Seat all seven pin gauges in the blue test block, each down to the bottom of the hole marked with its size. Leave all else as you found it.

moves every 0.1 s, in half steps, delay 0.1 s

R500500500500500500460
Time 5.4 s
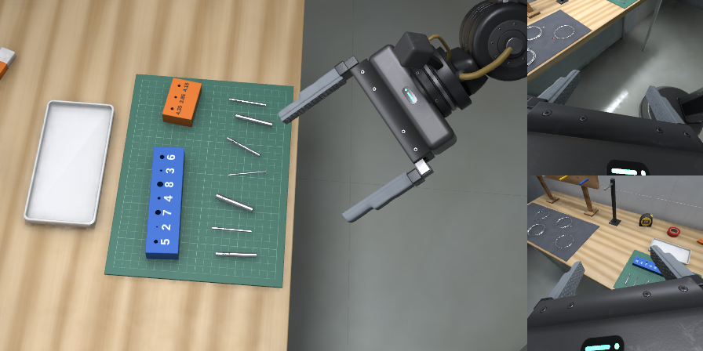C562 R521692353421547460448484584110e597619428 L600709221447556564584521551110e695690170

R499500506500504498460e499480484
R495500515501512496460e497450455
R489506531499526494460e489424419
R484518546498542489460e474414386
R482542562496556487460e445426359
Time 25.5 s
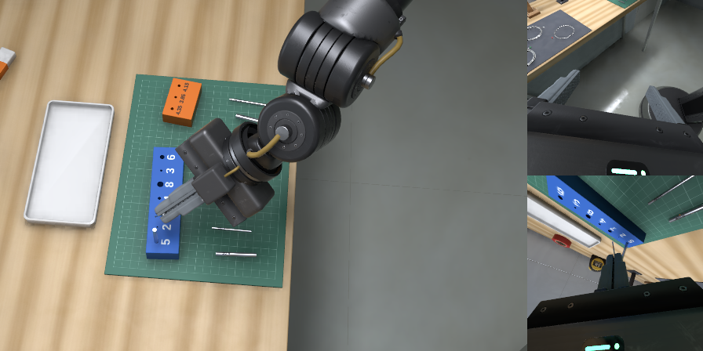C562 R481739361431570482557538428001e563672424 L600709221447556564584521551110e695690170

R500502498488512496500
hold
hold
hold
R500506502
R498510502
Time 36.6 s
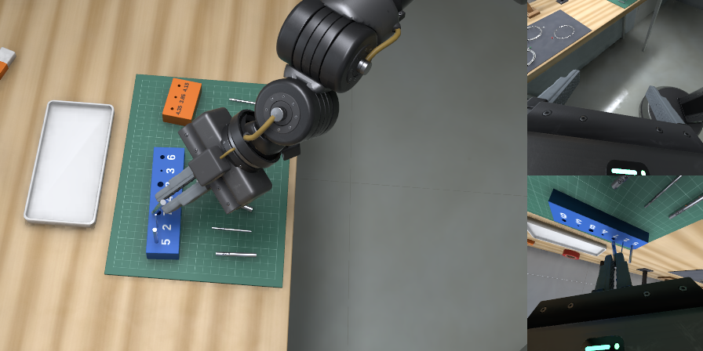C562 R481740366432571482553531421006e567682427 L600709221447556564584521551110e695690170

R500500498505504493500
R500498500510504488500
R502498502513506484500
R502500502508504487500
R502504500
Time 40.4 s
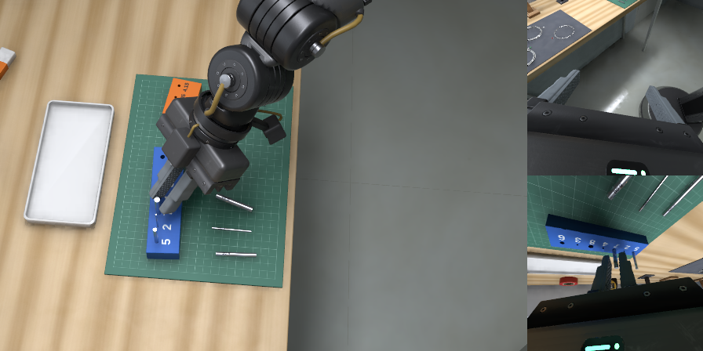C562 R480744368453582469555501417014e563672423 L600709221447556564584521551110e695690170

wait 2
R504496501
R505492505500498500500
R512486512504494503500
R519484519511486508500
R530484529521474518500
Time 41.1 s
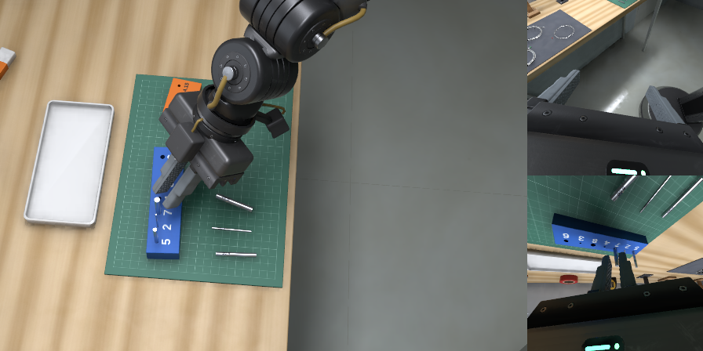C562 R482742370452582470559504419014e566679426 L600709221447556564584520551110e695690170

R533484542532460526500
R537488555547444532500
R540492565560434539508
R543496568572426541500
R545496570581424540500
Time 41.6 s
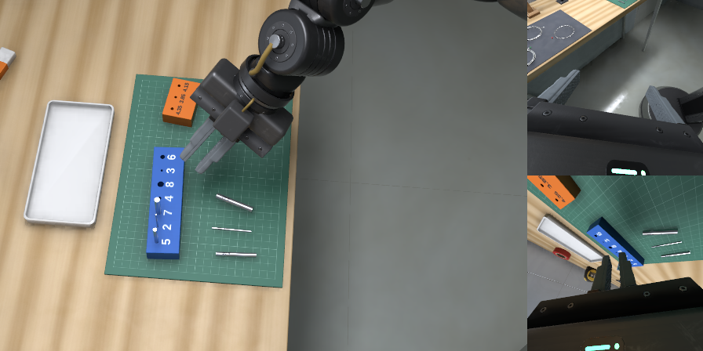C562 R492739384442578478580550466018e580700433 L600709221447556564584520551110e695690170

R545494568585424535500
R546496566590426531500e566522531
R546502564595426528500e568518530
R546512563598428522500
R547520559597432516500
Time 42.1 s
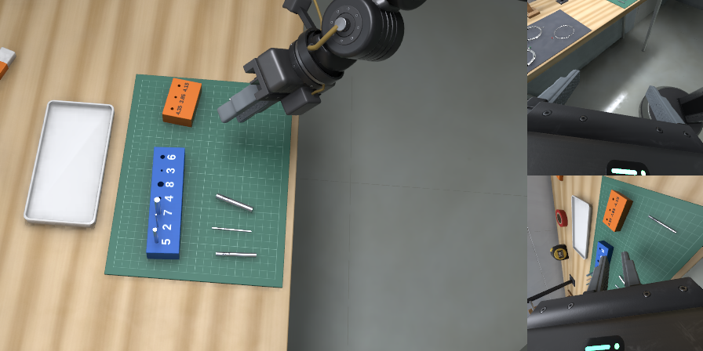C562 R503739400431572495555557561022e596706440 L600709221447556564584520551110e695690170

R544524554593440512500
R537526545580450505500
R531526536567460501500e546528502
R520522524547472500500e534540491
R514516514529484499500e524536492
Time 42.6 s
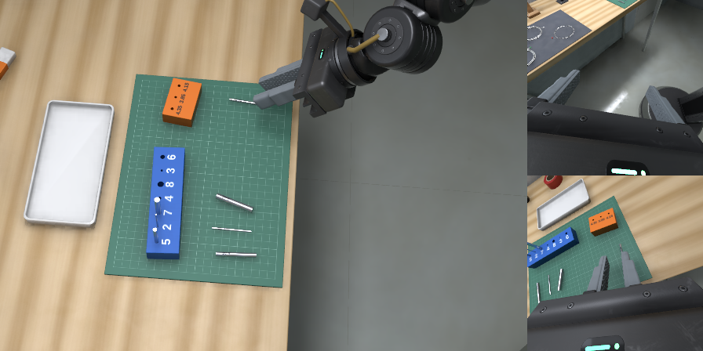C562 R512745411426567511520506598022e610713442 L600709221447556564584521551110e695690170

R507508507514492500500e511516494
Re506502499
R500500500500500500500
hold
hold
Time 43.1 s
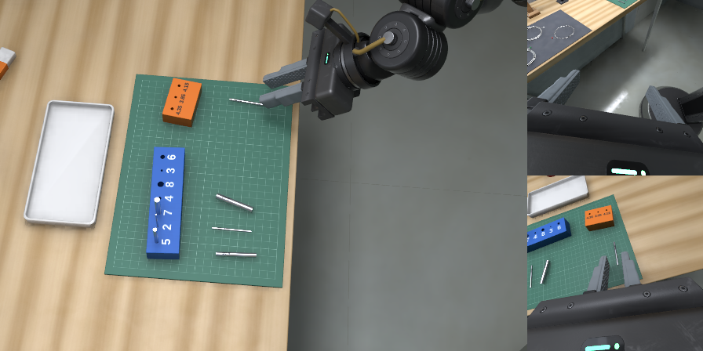C562 R512746412426566512516500599022e611715442 L600709221447556564584521551110e695690170

R498506500500500500493
R494514499
R490522500500500500493
R488526502
R489524502
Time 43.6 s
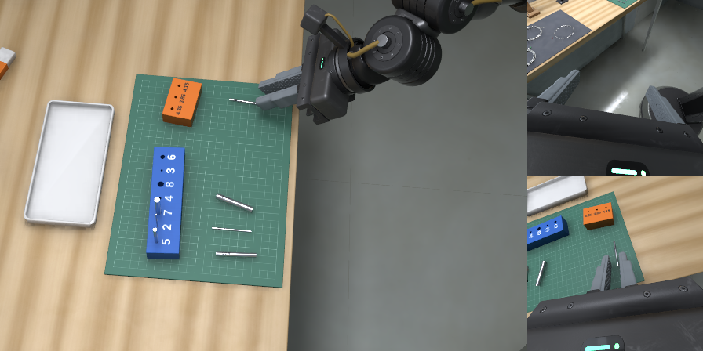C562 R510750412426566512516500599015e612718440 L600709221447556564584521551110e695690170

R491518503
R496510501
R500506500500500500497
R500504498500500500497
hold
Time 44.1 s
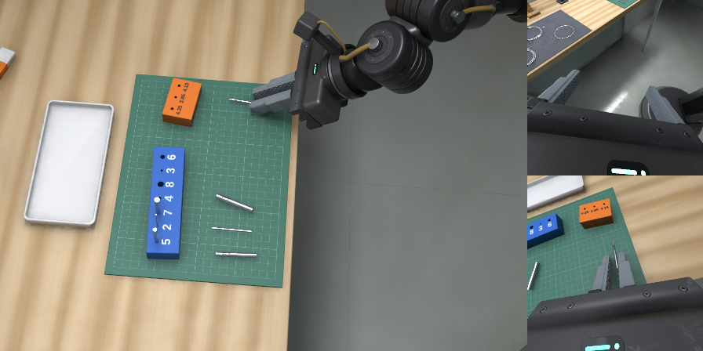C562 R509752412426566512516500599012e612721439 L601709221447556564584521551110e695690170

hold
R500504500500500500496
hold
R502504502500500498497
hold
hold
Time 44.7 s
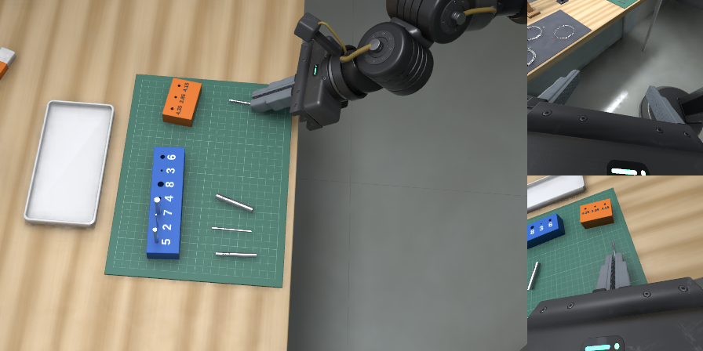C562 R509752412426566512516500599003e612721439 L601709221447556564584521551110e695690170

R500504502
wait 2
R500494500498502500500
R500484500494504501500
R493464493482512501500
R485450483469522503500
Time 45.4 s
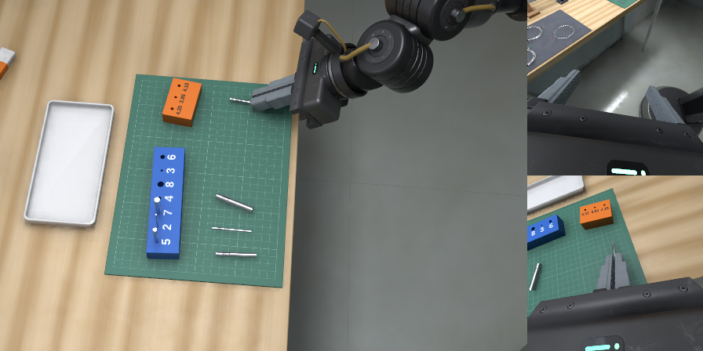C562 R509751412426566512518503598003e610719440 L600709221447556564584521551110e695690170

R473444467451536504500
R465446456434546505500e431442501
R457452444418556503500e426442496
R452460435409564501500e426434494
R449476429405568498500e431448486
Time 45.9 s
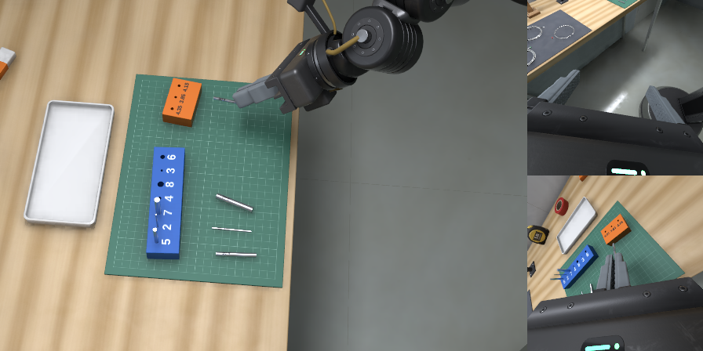C562 R501738402427568504550551570003e593706439 L600709221447556564584521551110e695690170

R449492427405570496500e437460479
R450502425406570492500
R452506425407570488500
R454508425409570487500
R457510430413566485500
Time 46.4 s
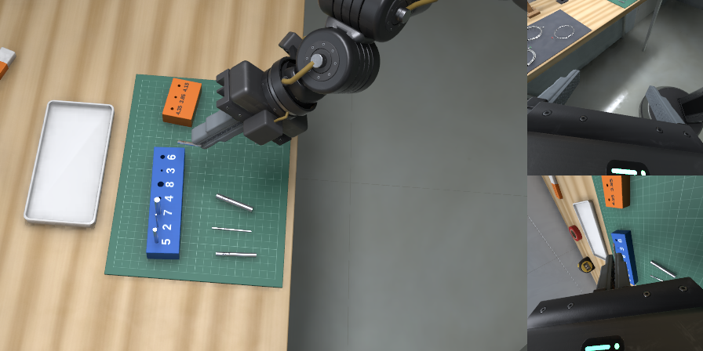C562 R488737383429570492570568478003e578697433 L600709221447556564584521551110e695690170

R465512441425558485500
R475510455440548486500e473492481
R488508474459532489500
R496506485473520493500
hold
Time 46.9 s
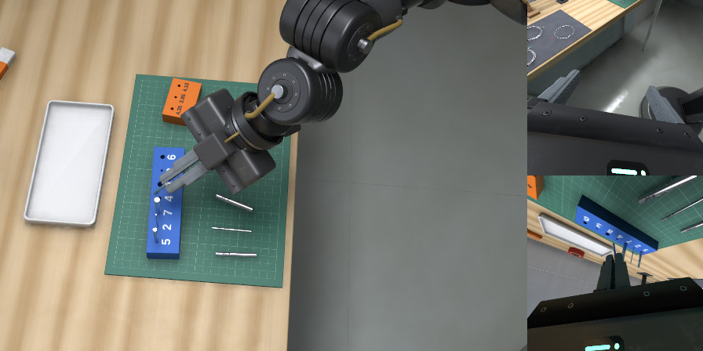C562 R482739372432572484554534423003e571695428 L600709221447556564584521551110e695690170

hold
hold
R500500498505504493500
R500500498511506486500
R500496502513508482500e448334473
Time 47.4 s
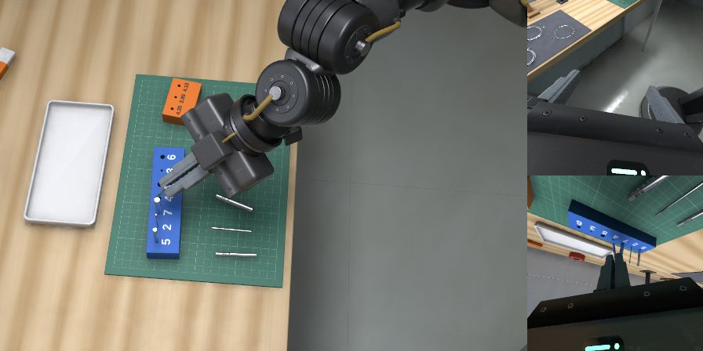C562 R482740371434573485552531421003e568688427 L600708221447556564584521551110e695690170

R501498506512508480500e453308456
R503500505509504485500
R503506496
R500506498500500498500
R500506502
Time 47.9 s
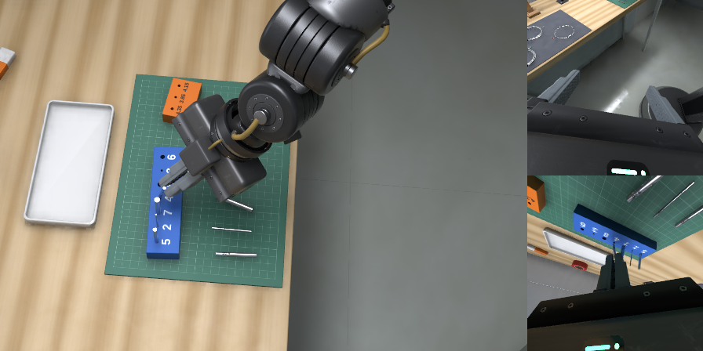C562 R482740371442581493553531421003e561662420 L600709221447556564584520551110e695690170

hold
R502500498
hold
R502500498
R500500500493500495500
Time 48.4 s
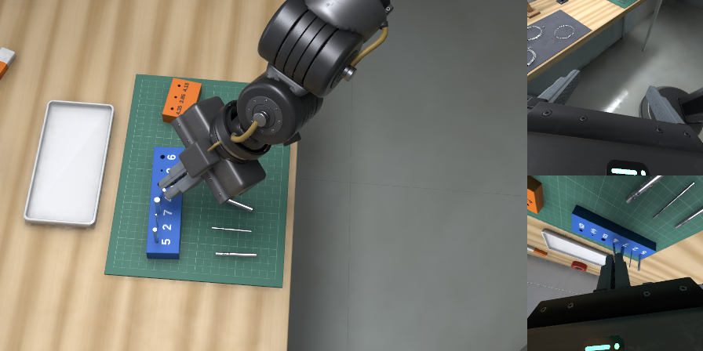C562 R482740371442581493553531421003e561662419 L600709221447556564584521551110e695690170

R497500504482500489500
R495500507474500484500
R497500508474500484500
R495500507476500484500
R495500507476500484500
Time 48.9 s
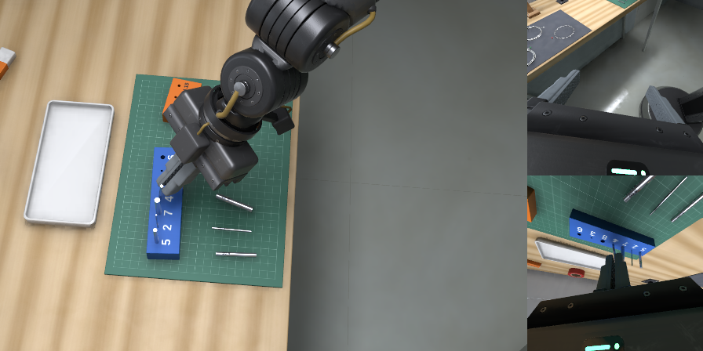C562 R481740373451585479555511417003e563669423 L600709221447556564584521551110e695690170

R497500506484500489500
hold
R500502502
hold
R500500500
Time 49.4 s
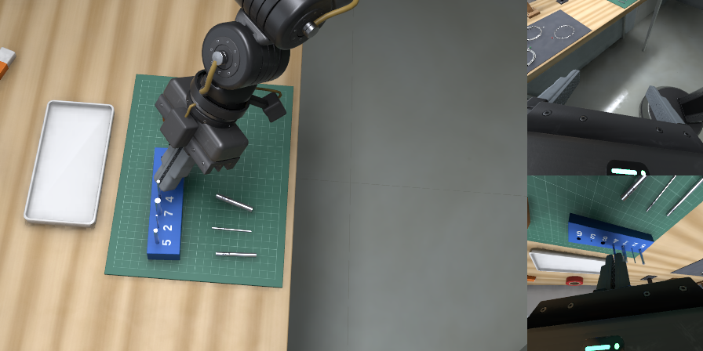C562 R481741373457585471555500417003e563670424 L600709221447556564584521551110e695690170

hold
hold
R500502500
R500504500
hold
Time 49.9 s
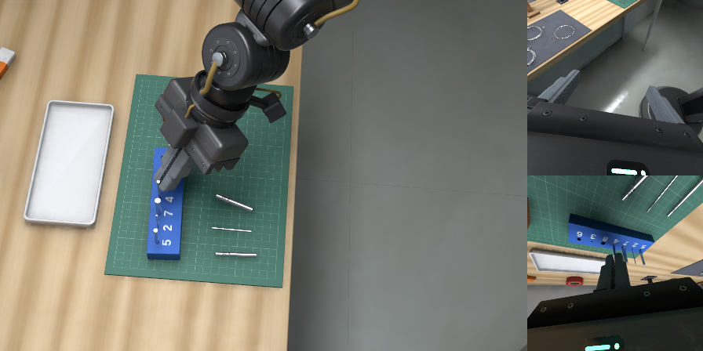C562 R481741373456585472555500417003e563670424 L600709221447556564584521551110e695690170

R500502500
hold
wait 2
R500504502
R500510502
R500512502
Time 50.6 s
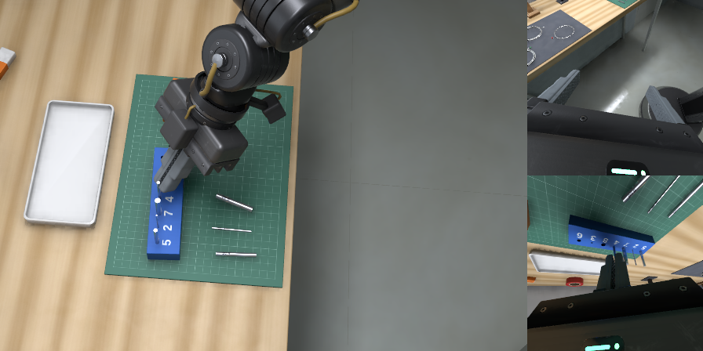C562 R481742374456585471555500417003e563670424 L600709221447556564584521551110e695690170

R500510500
hold
R500502500500500500510
R500502500500500500508
hold
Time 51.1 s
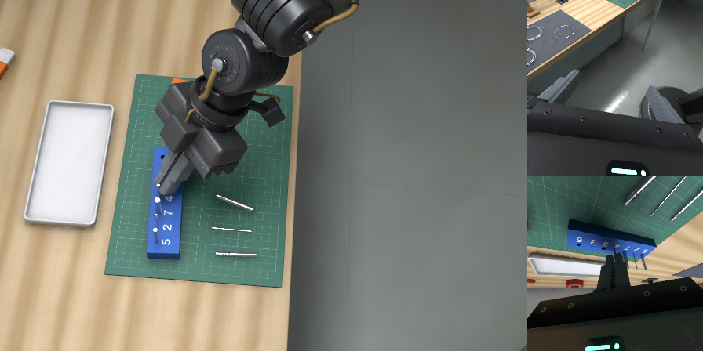C562 R480744374456585472555500417011e563670423 L600709221447556564584521551110e695690170

hold
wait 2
R504494503
R505492505
R511488506504494503500
R517484505509488508500
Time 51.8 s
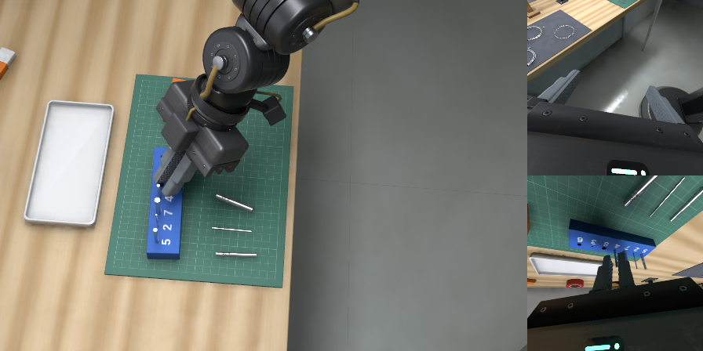C562 R481743374456585472555501417011e564675425 L600709221447556564584521551110e695690170

R528484505518476515500
R531486507531462523500
R535488508545448532500
R536490504558438538515
R536494500569434538500e522514516
